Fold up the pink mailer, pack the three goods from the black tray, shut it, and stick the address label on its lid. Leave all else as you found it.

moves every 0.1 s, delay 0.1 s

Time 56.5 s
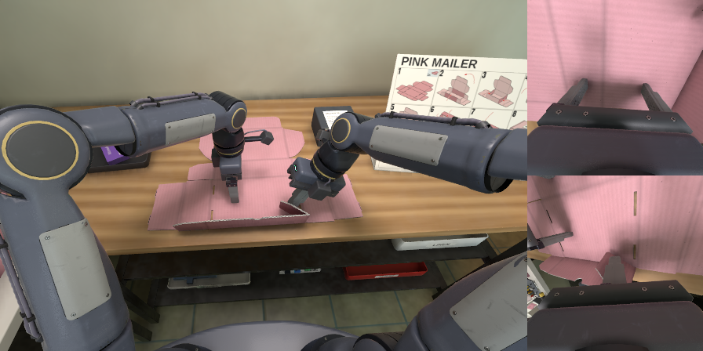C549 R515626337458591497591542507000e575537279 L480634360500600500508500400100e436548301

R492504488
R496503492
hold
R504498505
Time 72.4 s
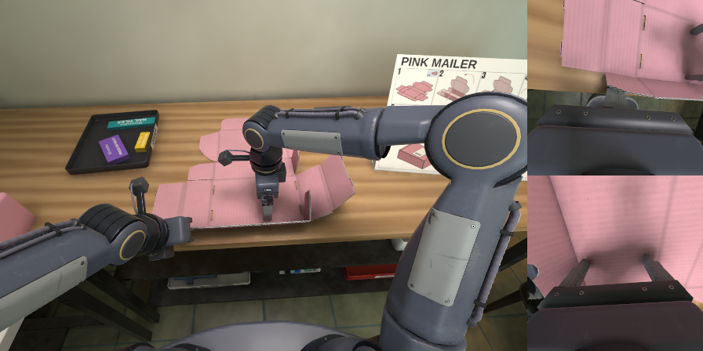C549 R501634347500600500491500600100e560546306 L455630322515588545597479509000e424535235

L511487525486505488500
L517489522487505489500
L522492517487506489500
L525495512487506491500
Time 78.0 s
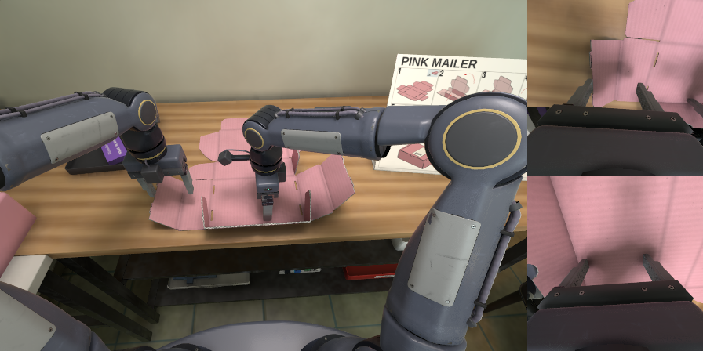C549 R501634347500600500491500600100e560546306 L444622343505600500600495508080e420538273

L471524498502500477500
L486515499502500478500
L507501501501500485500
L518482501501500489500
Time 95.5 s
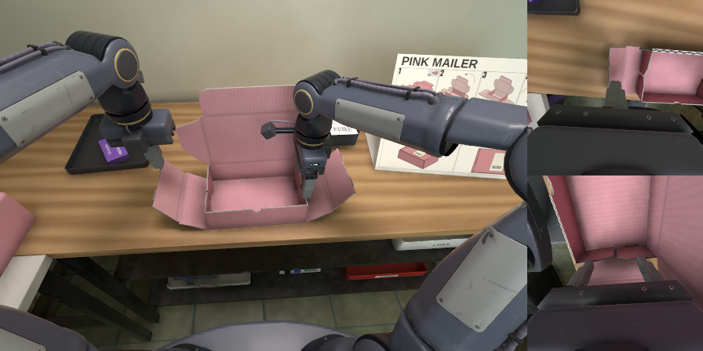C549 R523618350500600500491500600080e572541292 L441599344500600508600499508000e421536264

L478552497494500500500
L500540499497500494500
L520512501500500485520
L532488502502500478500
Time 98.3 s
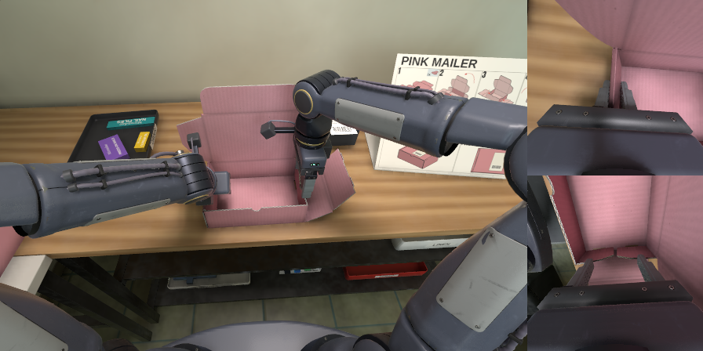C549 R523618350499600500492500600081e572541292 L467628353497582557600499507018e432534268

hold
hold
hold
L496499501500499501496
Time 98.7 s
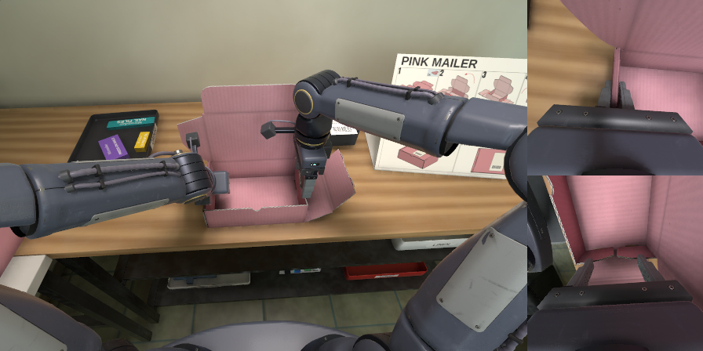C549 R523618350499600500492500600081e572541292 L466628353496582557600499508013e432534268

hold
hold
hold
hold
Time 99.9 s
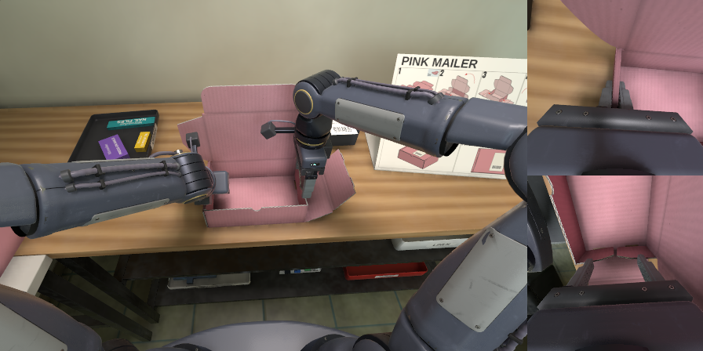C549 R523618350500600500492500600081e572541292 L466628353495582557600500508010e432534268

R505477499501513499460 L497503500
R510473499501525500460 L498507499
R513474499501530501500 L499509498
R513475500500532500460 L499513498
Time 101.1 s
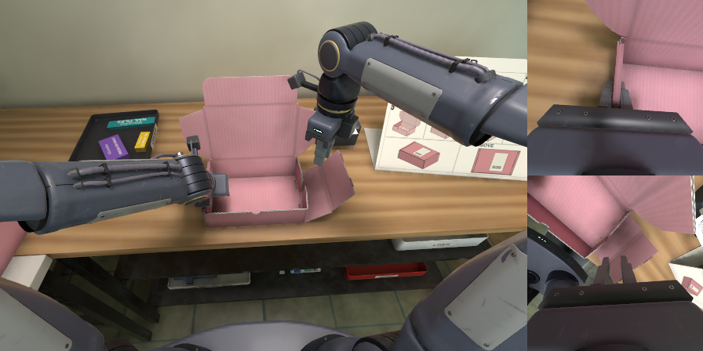C549 R531599351500600500558500582020e573538284 L465631353496583555600500508010e433534270

hold
R500500500
hold
R501500501 L499508501
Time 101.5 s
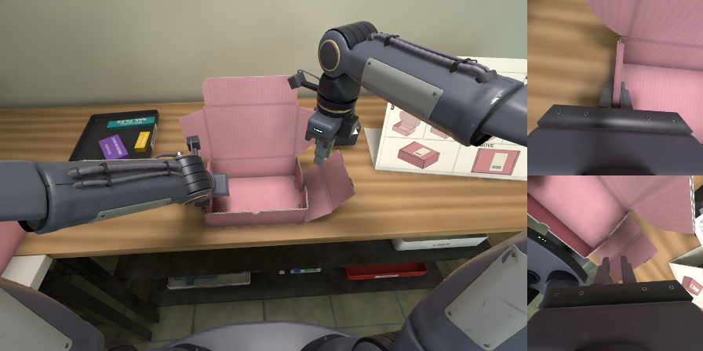C549 R531599350500600500558500582020e573537284 L465631353496583555600500508010e433534270

hold
hold
R500500499
hold
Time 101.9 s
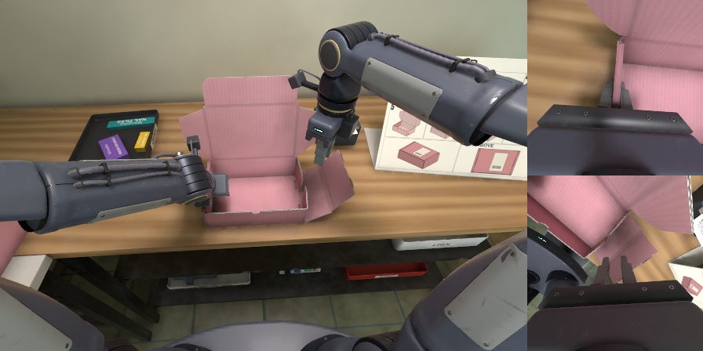C549 R532599351500600500558500582020e573538284 L465631353496583555600500508010e433534270

hold
L499511501
L499513501
L499513501
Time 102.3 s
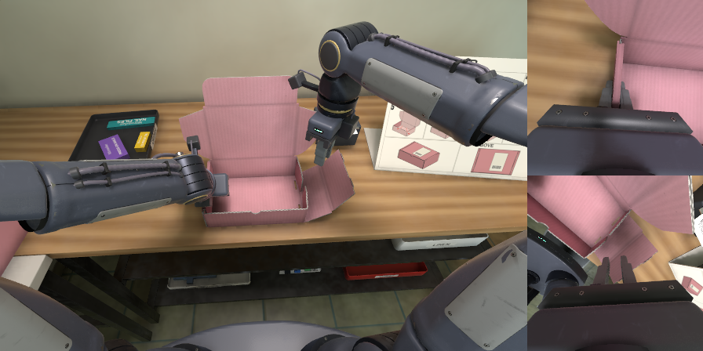C549 R532599351500600500558500582020e573538284 L465631353496583555600500508010e433534270

hold
hold
hold
hold
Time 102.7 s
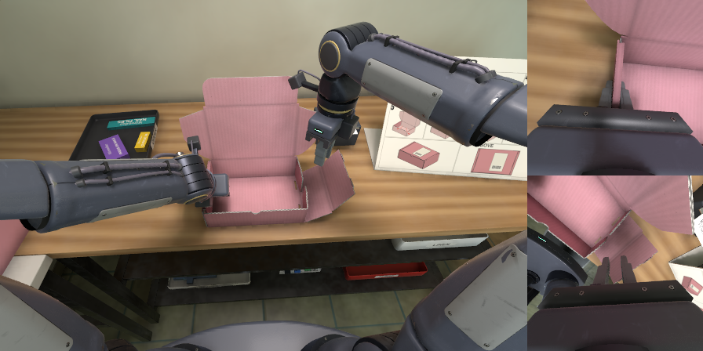C549 R532599351500600500558500582020e573538284 L465631353496584554600500508010e433534271

hold
hold
hold
hold
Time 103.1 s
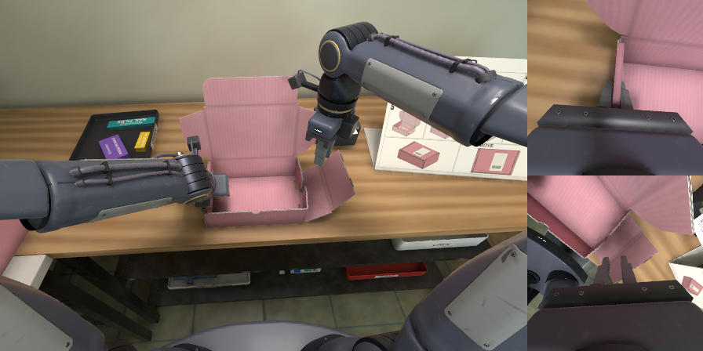C549 R532599351500600500558500582020e573538284 L465631353496584554600500508010e433534271

L498513501
L498514501
hold
hold
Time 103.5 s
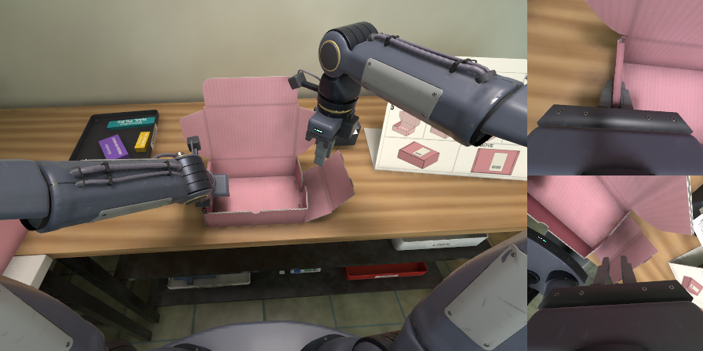C549 R532599351500600500558500582020e573538284 L465631353496584555600500508010e433534271

hold
hold
hold
R520499502500508500480 L498511501
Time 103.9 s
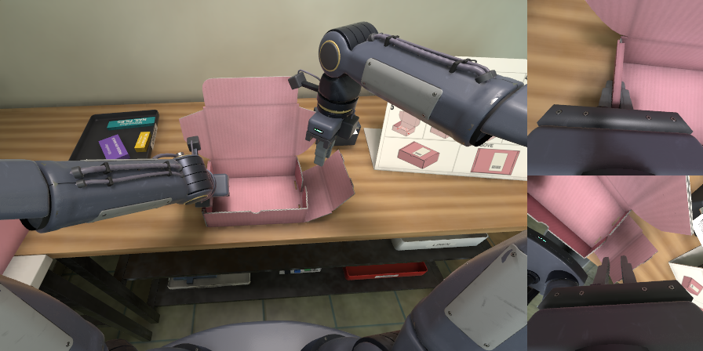C549 R532599351500600500558500582020e573538284 L465631353496584555600500508010e433534271

R540498504500517500500 L499509501
R551499504500527500500 L499508501
R548503503500534500500
R539517502500537500500
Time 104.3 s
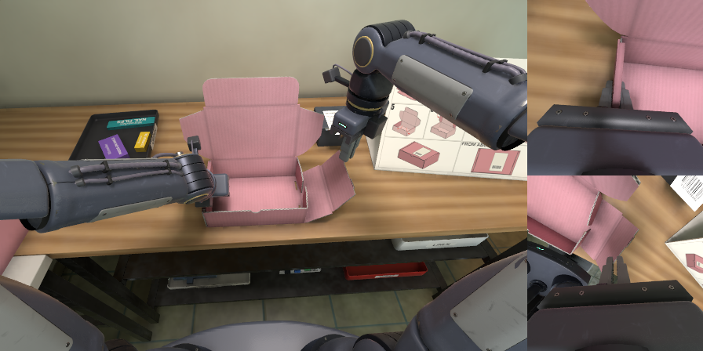C549 R547599352500600500578500562000e575537280 L466631353496584554600500508010e433534271

R528533502500536500500
R517545501500533500500
R508544500500527501500
R490524499499516509500
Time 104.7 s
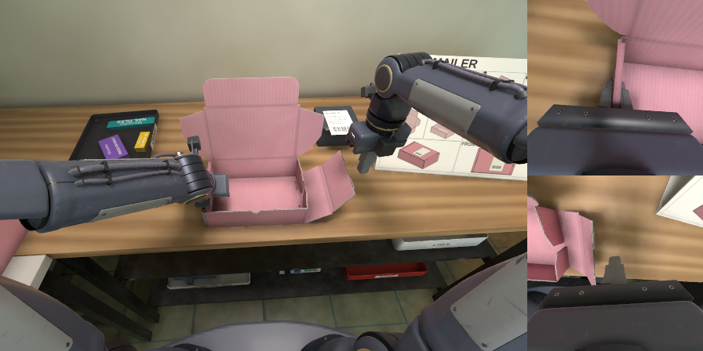C549 R558613353500600500599500517000e577537278 L466631353496584554600500508010e433534271

R474497498498505518520
R467482497498500524500
R467479497498500527540
R466486497498500528500
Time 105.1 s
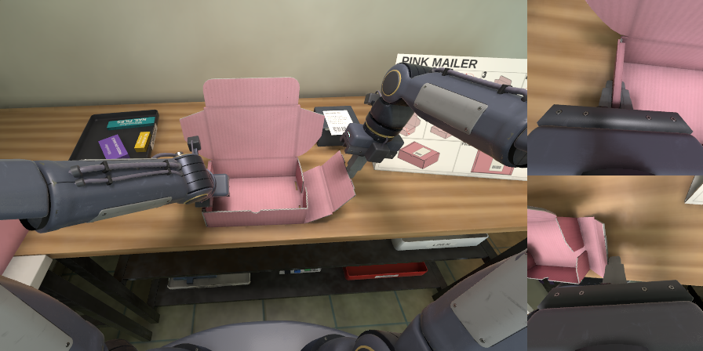C549 R548613352474597498596526508000e578538279 L466631353496584554600499508010e433534271

R465496497498499529540
R463506497498499528540
R462512497499500527500
R461516497499500520500
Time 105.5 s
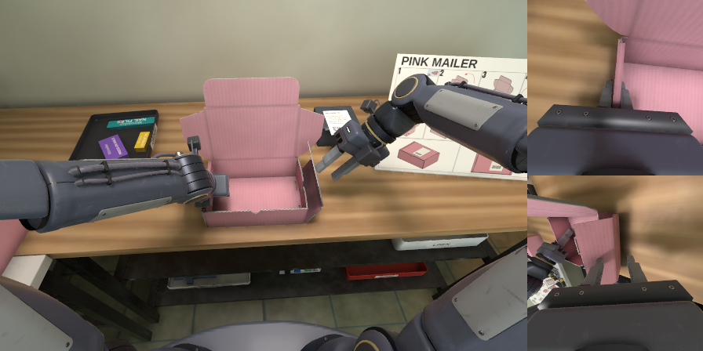C549 R534612351438579495578562507051e580539281 L466631353496584554600499508010e432534271

R462518497500501511500
R470516499504504495500
R482513501510507480500
R491512504515509472500
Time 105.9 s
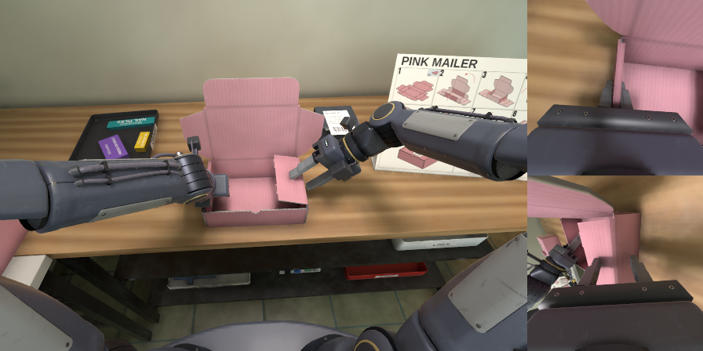C549 R520619350433574500574567506055e581541285 L466631353496584554600499508010e432534271

R495512506518510471493
R498512508521509472500
R500512509522507475489
R501512510521506478500
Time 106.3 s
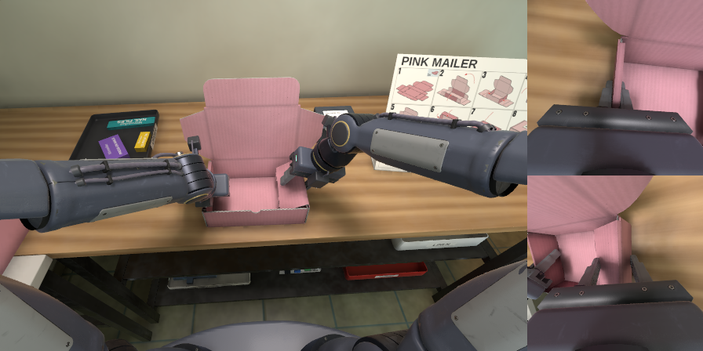C549 R518624353467590529595532508054e575536277 L466631353496584554600499508010e433534271

R501511510519504481493
R500510511517502484500
R501508511514501488490
R504504508509501493481
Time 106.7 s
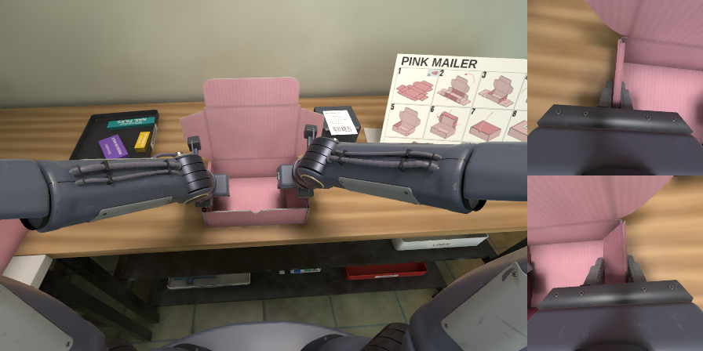C549 R519628357492585553600504509036e567534277 L466631353496584554600499508010e433534271

R506501504504500497490
R507499502501500500490
R509498502500500500490
R507497502500500500491
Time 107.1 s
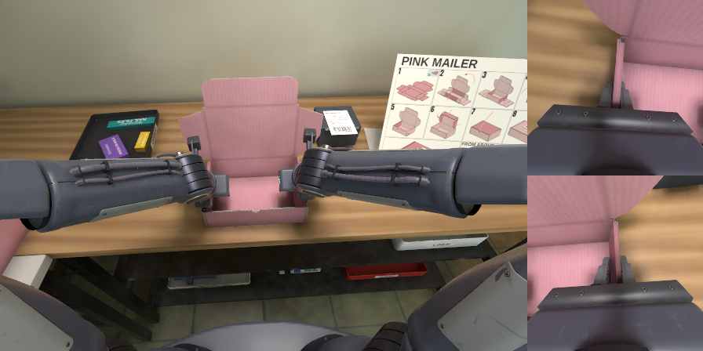C549 R521628358495582557600500508018e566534277 L465631353496584554600500508010e433534271

hold
R504498502500501499496
hold
R503499502500500500497
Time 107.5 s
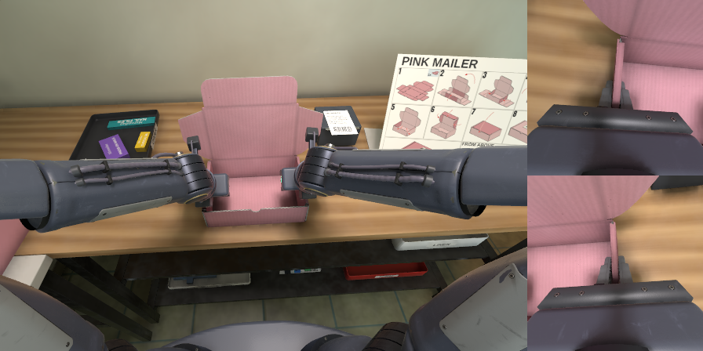C549 R522628358495582557600500509012e566534276 L466631353496584554600499508010e433534271

R503499502500500500500
hold
hold
hold
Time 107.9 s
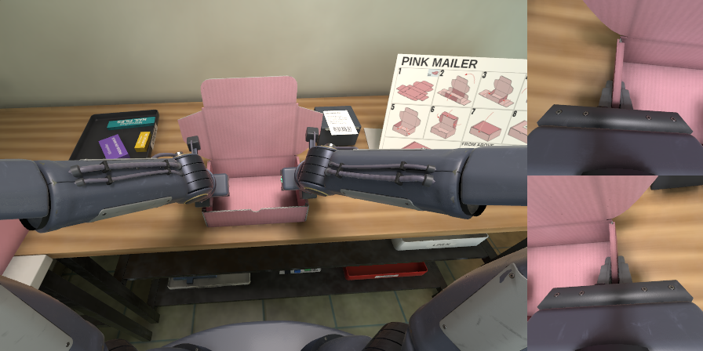C549 R522628358495582557600500509011e567534276 L465631353496584554600499509010e433534271

hold
hold
hold
R503503502
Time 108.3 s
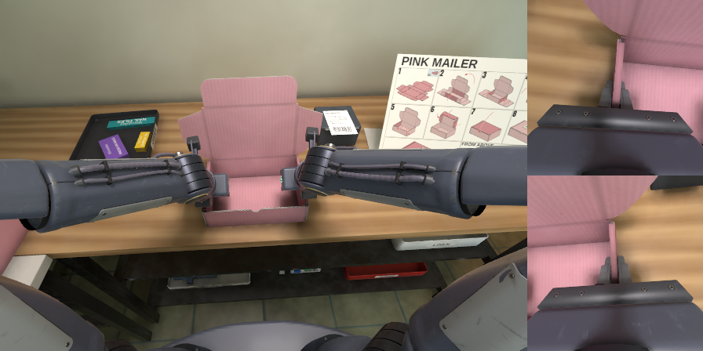C549 R522628358495582557600500509010e566534276 L465631353496584554600499509010e433534271

R503507501
R502509501
R502512501
R502513501
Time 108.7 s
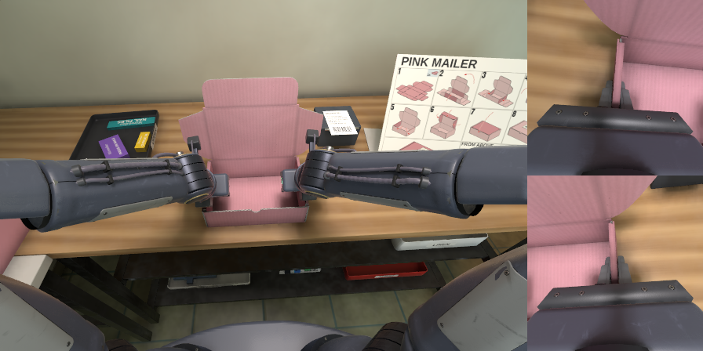C549 R522629358495581558600500508010e566534277 L465632353496584554600500509010e433534271

R502512501
R502512501
hold
hold
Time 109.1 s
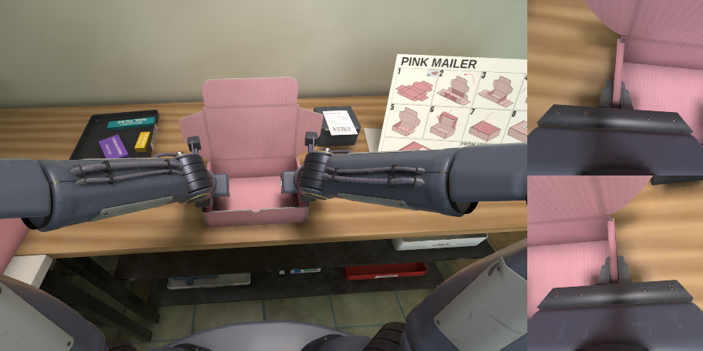C549 R522631358496582557600500508010e565534279 L465632353496584554600500509010e433534271

hold
hold
hold
R502502502 L498501502
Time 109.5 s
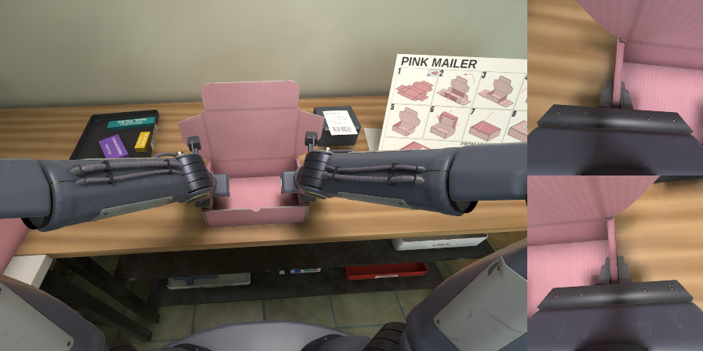C549 R522631358495583556600500508010e565534279 L465632353496584554600500509010e433534271

R500498502 L497496501
R492496499 L489495499
R483496496 L480495496
R477498493 L475497493
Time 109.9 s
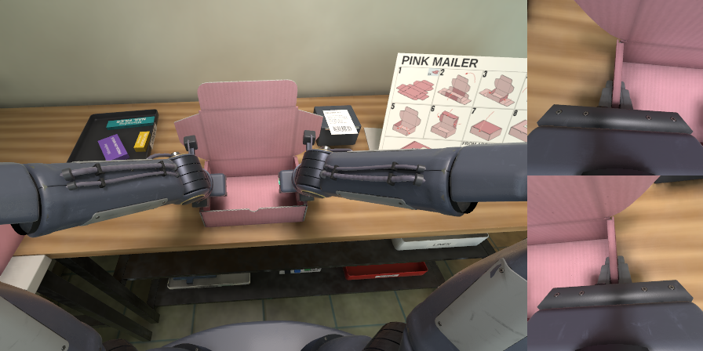C549 R520630357495583556600500508010e565534278 L463630352496583555600500508010e431534269

R479499492501500500520 L475498493502500500520
R491497495 L480497495
R504493498500500500525 L485493497501500500525
R506485496 L494485495
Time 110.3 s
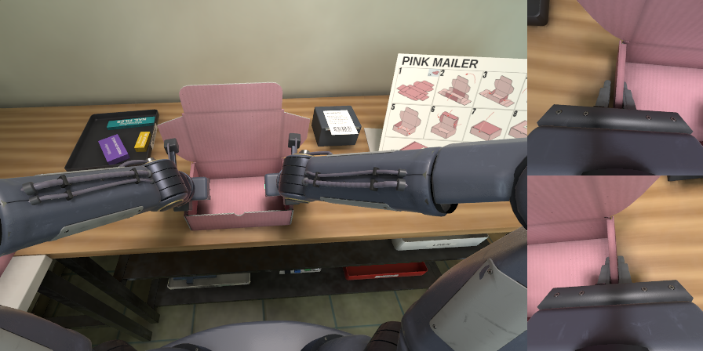C549 R513629355495582557600500508010e561534279 L455629350496582557600500508024e427534262

R501475491 L501475492
R499463487496500499500 L504462488496499500500
R503454483491500499525 L501453484492499500500
R518457479485500501500 L491453482493500500500
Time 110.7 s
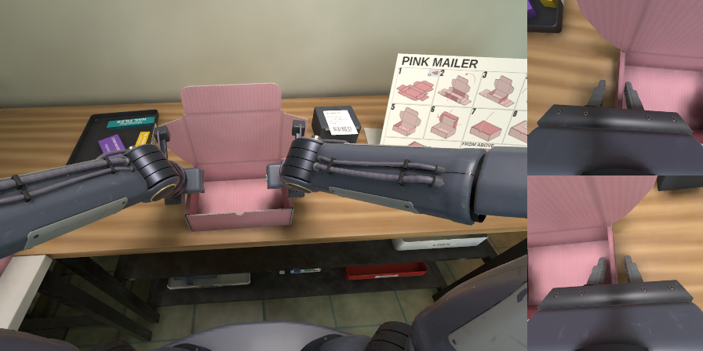C549 R514617351496584554600499508041e567533273 L454617346495584554600500509035e423534254

R533467475483499502500 L477463483496501500500
R541472474482499503500 L462478484497505501500
R541473474482499503500 L452492485497510502500
R539474476483499502500 L449499494494519505500
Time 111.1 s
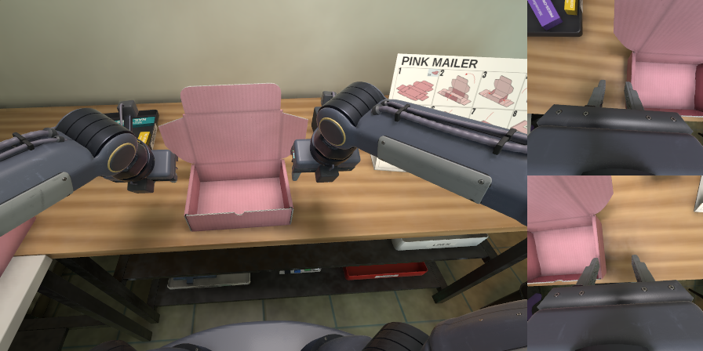C549 R527603341493594533600504509060e577534262 L443604339497587549600501504035e418536241

R535478479484499502500 L455501505492528507500
R529483484487500501500 L456501513490533509500
R516491491 L456501516489536509500
L456500519489537510500
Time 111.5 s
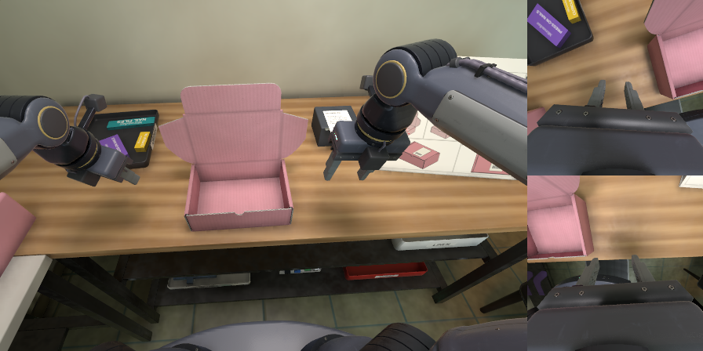C549 R540594334490599514599509509060e580535256 L423604341506593537593508465035e418536241

L456503526489540510500
L458508532488542511500
L469517540487544511500
L482524546488543511500
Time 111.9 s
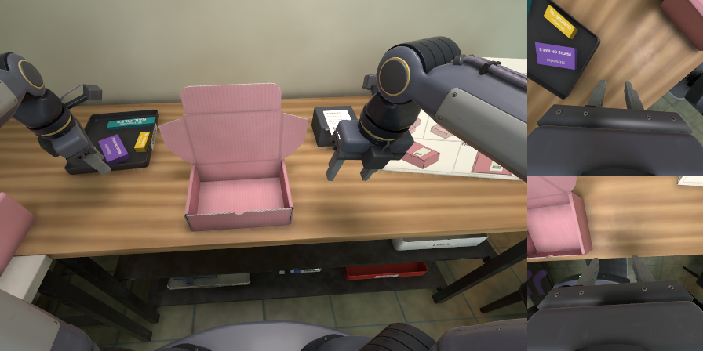C549 R541594334491599514599508508060e580536255 L405607353508599515557508418035e424535266

L492528549491534509500
L496528546494524507500e507534561
L499517528497512504500e506522536
R500499498500500501500 L500507512
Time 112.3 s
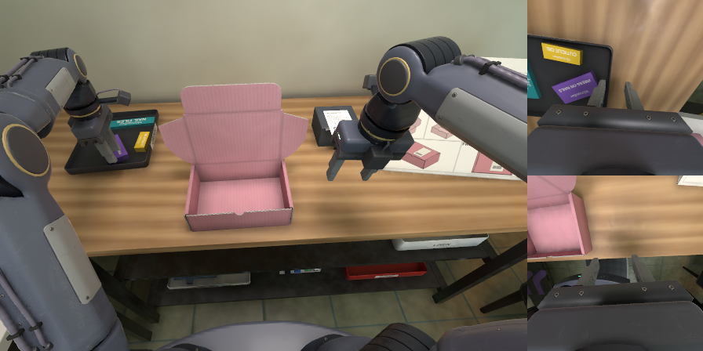C549 R541594334491599513599508508060e581535255 L402618372501600500516499401035e426547296

hold
L501499499501500500500
hold
hold
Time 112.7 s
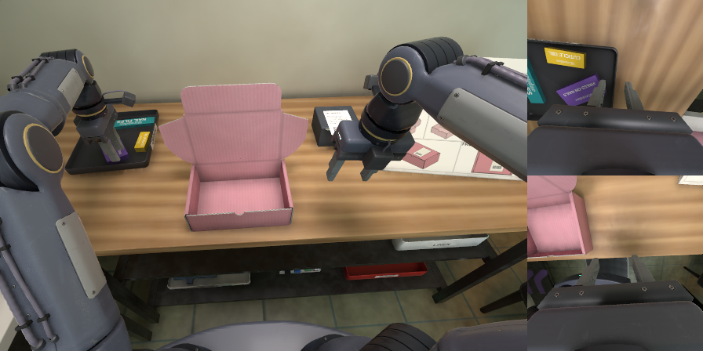C549 R541594333490599513599509508060e581536255 L402619373500600500515500401035e427550300

L500499499
hold
L500498499
R501499499 L500498498
hold
L500499499
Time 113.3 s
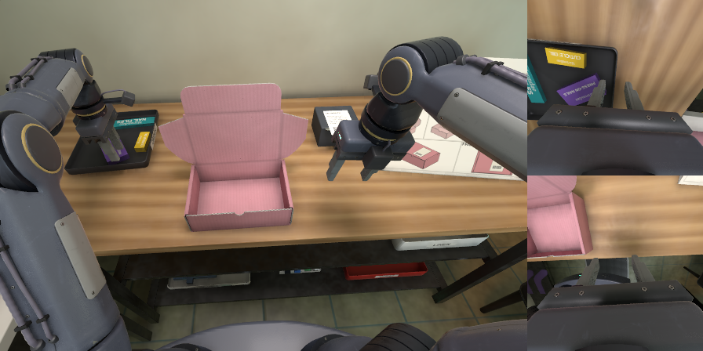C549 R541594333490599513599509508060e581536255 L402618373500600500515500401035e427550299

R500500499
hold
L498507498
L495520498
L494530498
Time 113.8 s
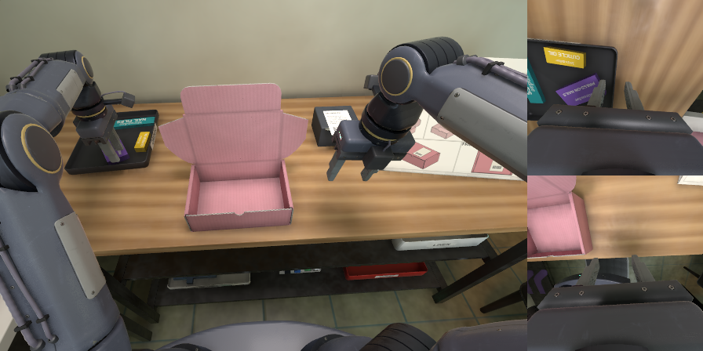C549 R541594333490599513599509508060e581536255 L401620373500600500515500401035e427550299

L497532498
L499525498500500500465
L500512499
hold
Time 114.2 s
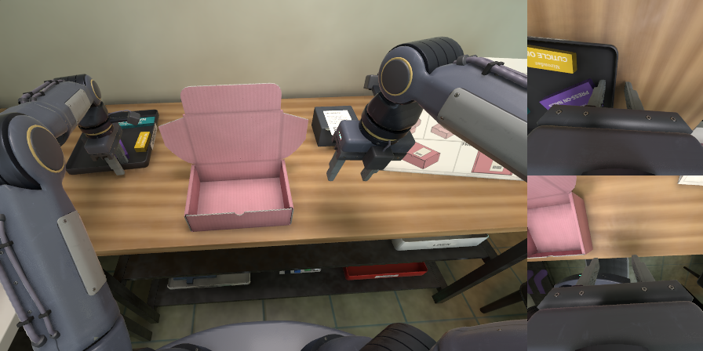C549 R541594333490599513599509508060e581536255 L400632372500600500515499401035e425552301

hold
hold
hold
L502499495
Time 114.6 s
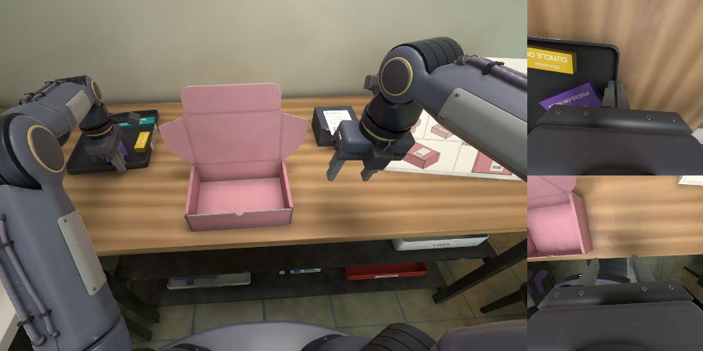C549 R541594333490599513599509508060e581536255 L400632372500600500515500401003e425552301

L505499489
L510499480
L516499470
L519499463500500500500
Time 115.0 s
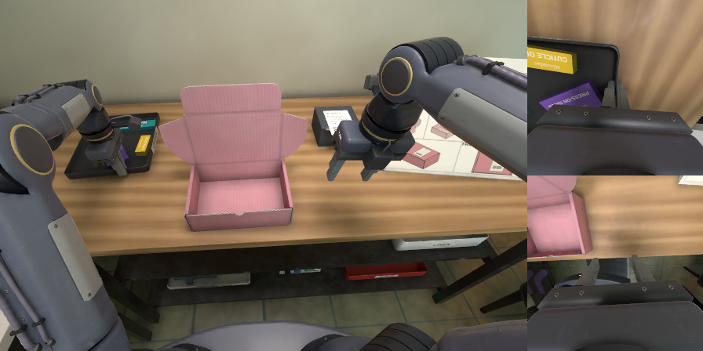C549 R541594333490599513599509508060e581536255 L403632367500600500515500401002e426549298

L520499460
L519499461
L520499461
L520499461
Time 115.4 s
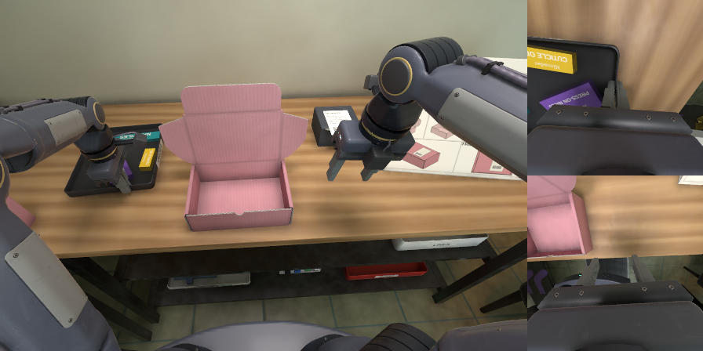C549 R541594333490599513599509508060e581536255 L411632351500600500516500401002e427540284

L520499460
L518499465
L513499474
L508499486500500500524
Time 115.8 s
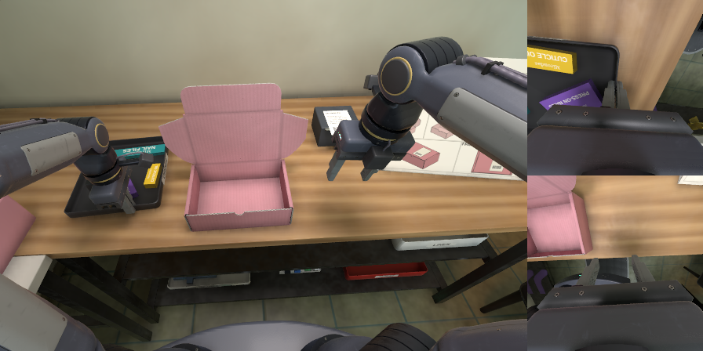C549 R541594334490599513599509508060e581536255 L419632337500600500515500401002e426535270

L503499494
L501499498
hold
hold
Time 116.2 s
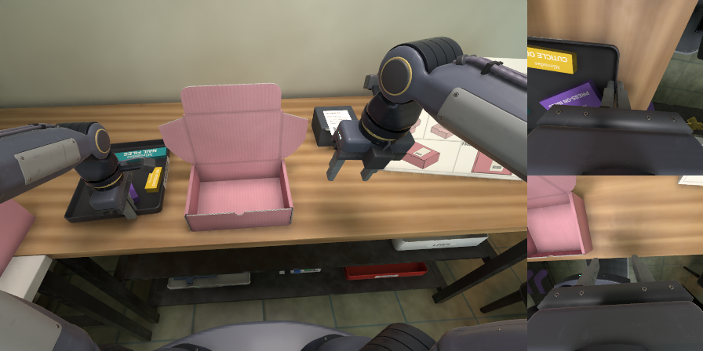C549 R541594334490599513599509508060e581536255 L420632334500600500516500401012e425535266

hold
hold
hold
L500492499
L500478499
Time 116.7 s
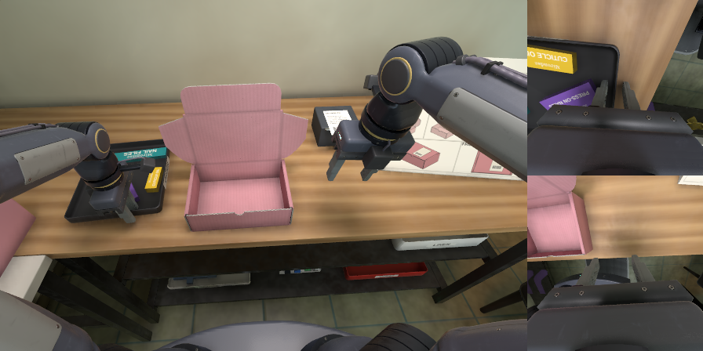C549 R541594334490599513599509508060e581536255 L420632334500600500516500401026e425535266

L500470499500490500540
L499473500499472500540
L497480504500458500540
L493486510500452500540e507499507
